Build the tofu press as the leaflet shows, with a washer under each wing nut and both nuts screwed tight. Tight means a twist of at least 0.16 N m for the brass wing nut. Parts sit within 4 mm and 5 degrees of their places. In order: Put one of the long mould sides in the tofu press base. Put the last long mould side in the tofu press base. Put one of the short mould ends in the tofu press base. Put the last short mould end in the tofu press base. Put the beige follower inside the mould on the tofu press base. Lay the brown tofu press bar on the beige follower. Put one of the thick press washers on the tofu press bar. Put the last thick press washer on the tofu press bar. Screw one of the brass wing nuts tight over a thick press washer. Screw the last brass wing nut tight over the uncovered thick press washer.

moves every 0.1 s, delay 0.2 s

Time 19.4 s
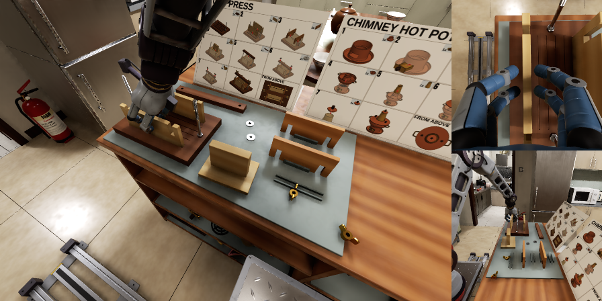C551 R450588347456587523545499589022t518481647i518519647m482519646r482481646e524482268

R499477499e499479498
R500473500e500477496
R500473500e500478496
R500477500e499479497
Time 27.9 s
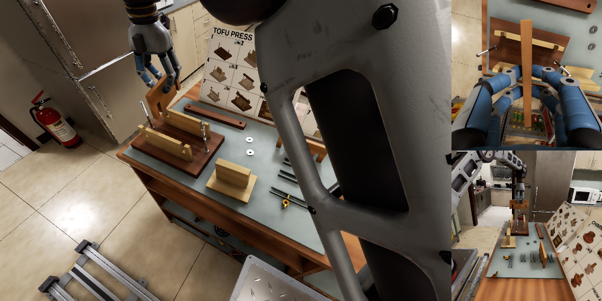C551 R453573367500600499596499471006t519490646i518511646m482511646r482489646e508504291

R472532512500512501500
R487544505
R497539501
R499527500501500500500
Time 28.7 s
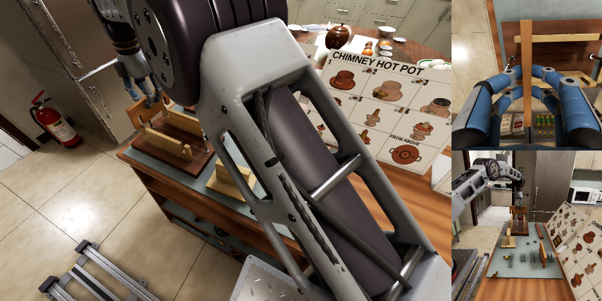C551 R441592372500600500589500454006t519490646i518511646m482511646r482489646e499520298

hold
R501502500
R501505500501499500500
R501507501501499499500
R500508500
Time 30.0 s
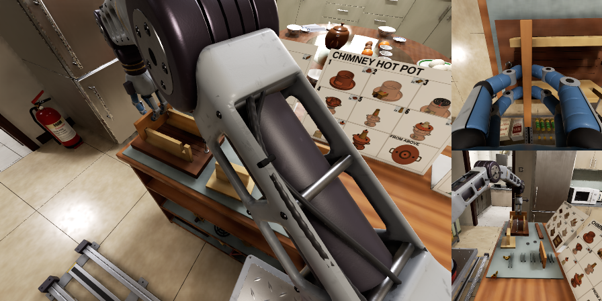C551 R441606372501600501589499455006t519490646i518511646m482511646r482489646e497522299

R500512500
R500507500
R500503500
hold
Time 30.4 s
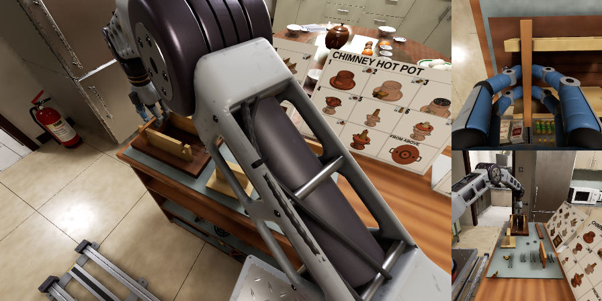C551 R441613372501600501589499455006t519490646i518511646m482511646r482489646e497525300

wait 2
Rt500511495i500484493m500486494r500514494
R500499500t500501500i500499500m500499500r500501500
R500498500t500499500i500501500m500501500r500499500
R500497500
R500491500t500500499i500500499m500500499r500500499
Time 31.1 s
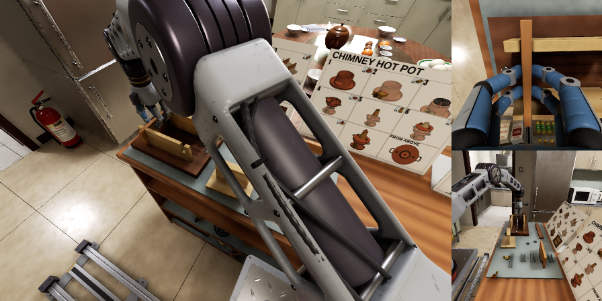C551 R441614373501600501589499455008t519488647i518513647m482513646r482488646e497525300

R500482500t500499499i500500499m500500499r500500499
R500468500t500495500i500504500m500504500r500496500
R503460500500498500500t500497500i500502500m500503500r500497500
R518463497500493500500t500495500i500504500m500505500r500495500
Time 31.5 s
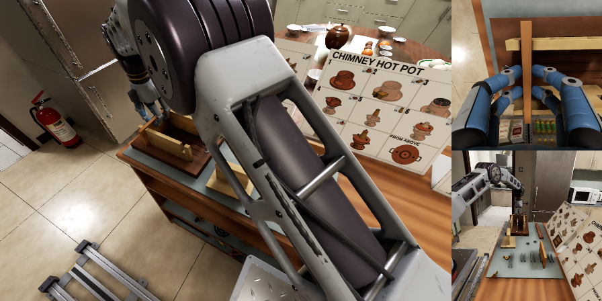C551 R441610372501600501589499455011t519487646i518514646m482514646r482487646e497523300

R534474495500488500500t500496500i500504500m500504501r500496501
R547488492500484500500
R553500491499481500500
R556505491499480500500r500499500
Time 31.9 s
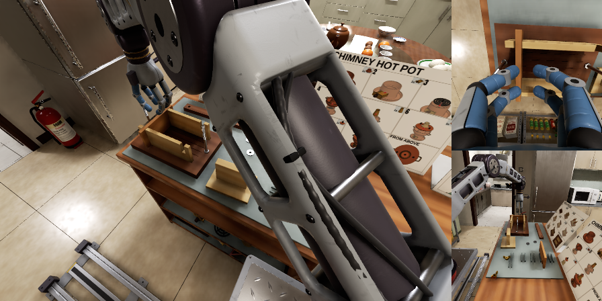C551 R448596372501600501593500463021t519481646i518518646m482518646r482482646e503514296

R556505491500480499500
R555505491500480499500
R555505491500480499500
R555505491499480500500
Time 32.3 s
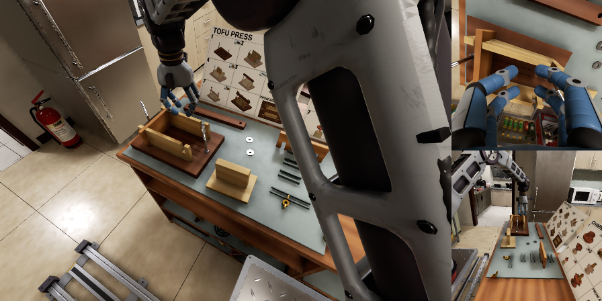C551 R473597368501600501600500494024t519480647i518520647m482520647r482480647e518498290

R555505491499480500500
R555506491500480500500
R555505491500480499500
R555505491500480499500
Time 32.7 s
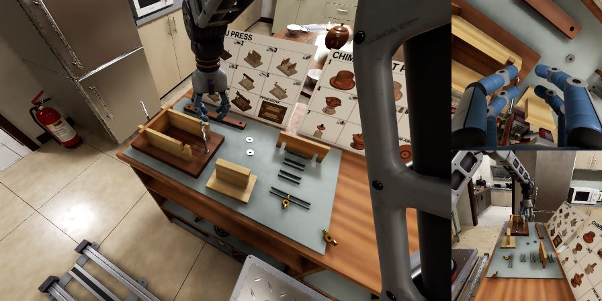C551 R496599365500600501597500522024t519480647i518520647m482520647r482480647e530491287

R555506492499480499500
R555505491499480500500
R555506491500480500500
R555505491500480499500
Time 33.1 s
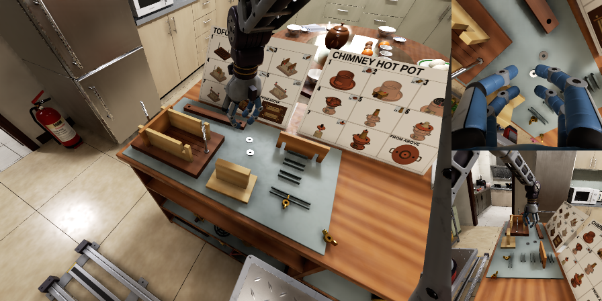C551 R519602361500600501587500549024t519480647i518520647m482520647r482480647e540487284

R555506491500480499500
R555505491500480499500
R554505491500480500500
R553505491499481500500
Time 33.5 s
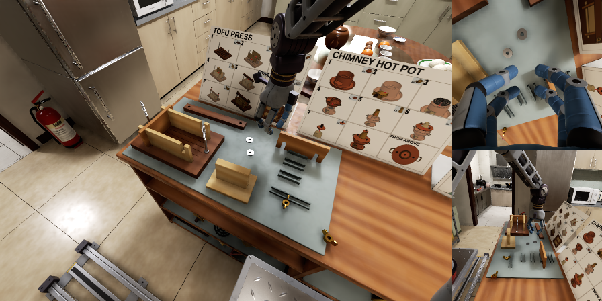C551 R539604358500600501572499569024t519480647i518520647m482520647r482480647e548485282

R550506492499482499500
R534508495500487499500
R517511498
R505509499500498499500
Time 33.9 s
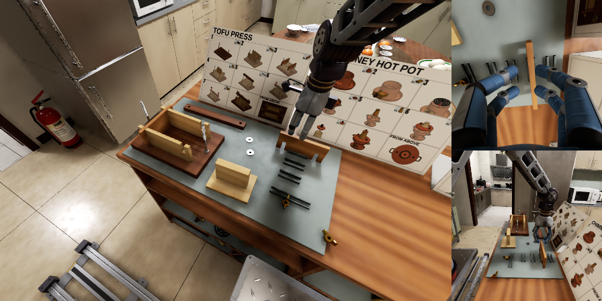C551 R563606355500600501548500587024t519480647i518520647m482520647r482480647e559484281

hold
R499501500
hold
R500500500
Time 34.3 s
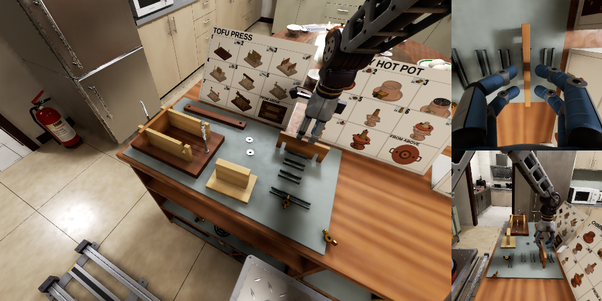C551 R566609355500600501545499589024t519480647i518520647m482520647r482480647e559485282

hold
R500501500
R501505500500500501500
R501511500
R501517500
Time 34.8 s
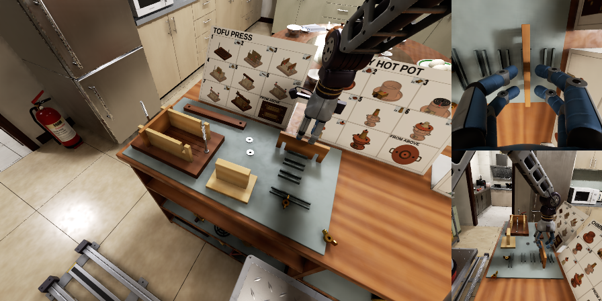C551 R566610355500600501545499589024t519480647i518520647m482520647r482480647e559485283

R500521500
R500519500
R500515500t500502500i500498500m500498500r500502500
R499509500t500505500i500495500m500494500r500505500
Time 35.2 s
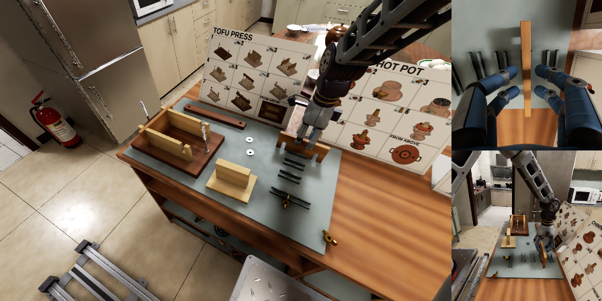C551 R566617355500600501546500589024t519480647i518520647m482520647r482480647e560488287

R500504500t500505500i500495500
Rt500505500i500495500m500494500r500505500
Rt500505500i500495500m500494500r500505500
Rt500505500i500495500m500494500r500505500
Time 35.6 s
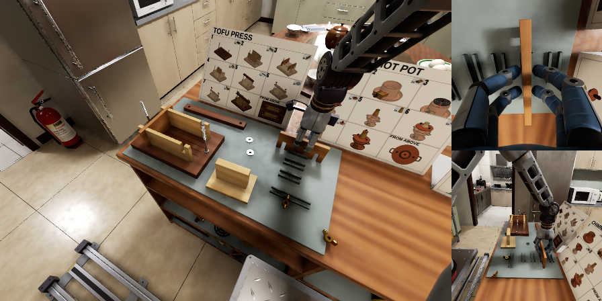C551 R566620355500600501546500589013t519486647i518515647m482514647r482485647e560489289

Rt500501500i500495500m500499499r500505500
R500499500t500505498i500493497m500491496r500507497
R500493500t500513494i500482491m500480490r500518491
R498485500t500520490i500473485m500471484r500527485
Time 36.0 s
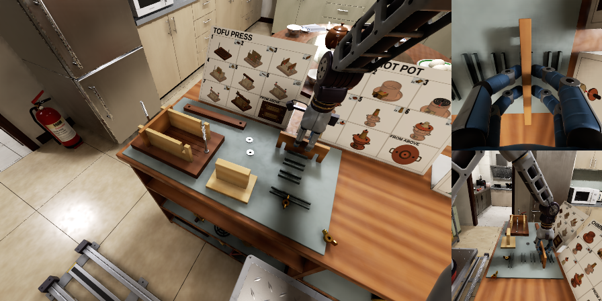C551 R566620355500600501546499589009t519487647i518513648m482513647r482488647e560489289

R492475500500496500500t500520489i500472484m500470483r500528484
R484471501500492500500m500471484
R474472501500487500500
R465478501500483500500t500519490
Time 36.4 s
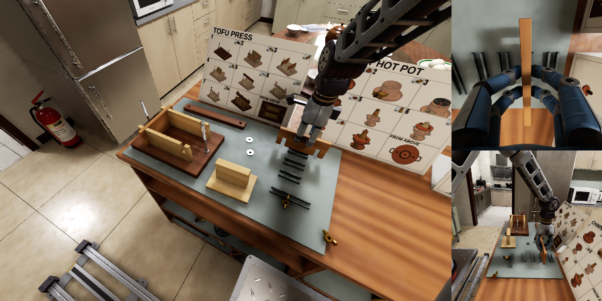C551 R564613355500600501542499591006t519489646i518511646m482511646r482489646e559487285

R461480501500480500500
R461481501500480500500
R461481501499480500500
R461481501499481500500
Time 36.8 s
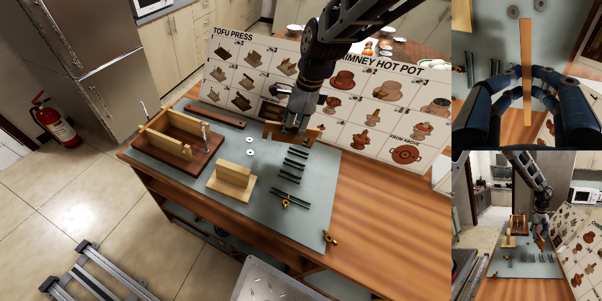C551 R547602355500600501516499599006t519489646i518511646m482511646r482489646e551483279

R461481501500481501500
R461480501500480501500
R461481501500480500500
R461481502500481500500
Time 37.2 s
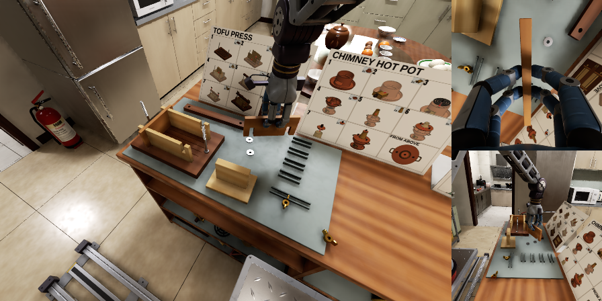C551 R533595355500600501491499600006t519489646i518511646m482511646r482489646e547481276

R461481501500481500500
R461481501500480501500
R461481501500480501500
R461482502500481500500
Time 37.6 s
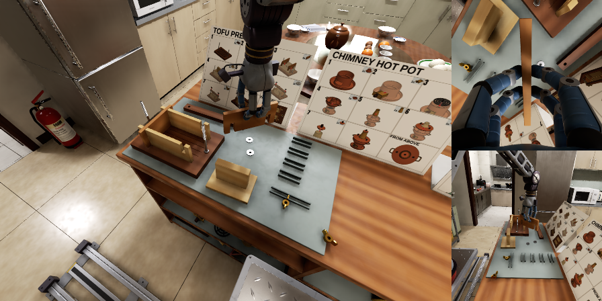C551 R515586355500600501460499592006t519489646i518511646m482511646r482489646e540481274

R461482501499481500500
R461481501499481500500
R461480501500480500500
R461481501500480500500
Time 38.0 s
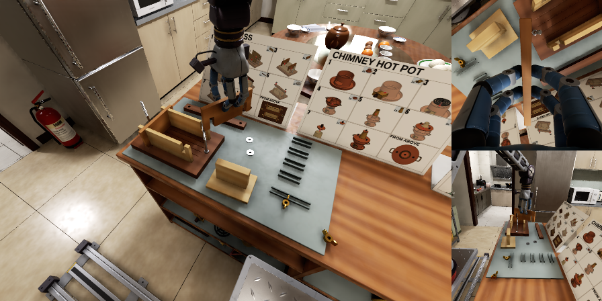C551 R499578355500600500437500577006t519489646i518511646m482511646r482489646e534482274

R461482501500481501500
R462486501500481501500
R466503501500483500500
R472525501500486500500
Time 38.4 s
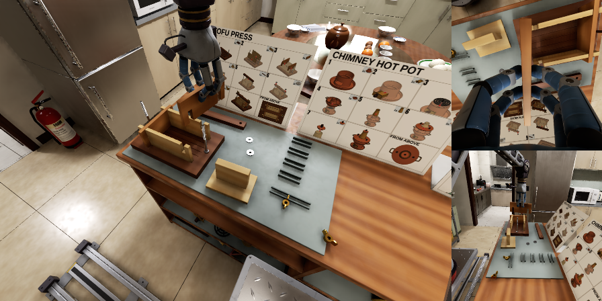C551 R483571355499600500418499557006t519489646i518511646m482511646r482489646e527484275

R484542501500492500500
R494546500
R500539500
R500525500
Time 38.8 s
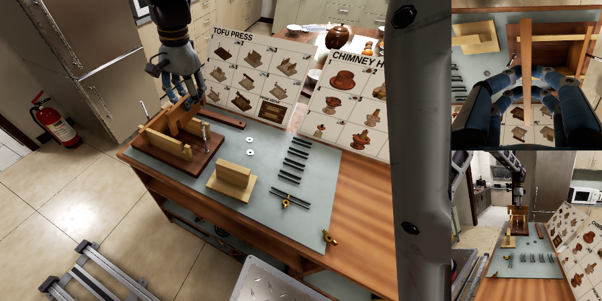C551 R475585355500600500411500545006t519489646i518511646m482511646r482489646e521489280

R500512500
R500505500
hold
hold
